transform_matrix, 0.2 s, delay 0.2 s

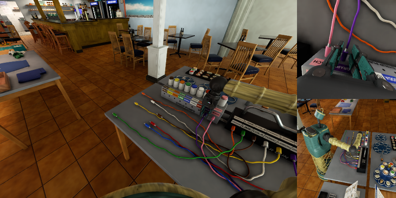R 545 -506 889, -1 0 -100, 82 57 -1, 26. Base. Camera 135 -21 1424, 76 -17 -62, -22 -97 0
matrix: -0.569 0.822 -0.007 0.545 0.822 0.569 -0.004 -0.506 0.001 -0.008 -1.000 0.889; gripper: 0.026
base: 0.000 0.000 0.000

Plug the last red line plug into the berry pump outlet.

matrix: -0.727 0.686 -0.003 0.541 0.686 0.727 -0.005 -0.452 -0.001 -0.006 -1.000 0.915
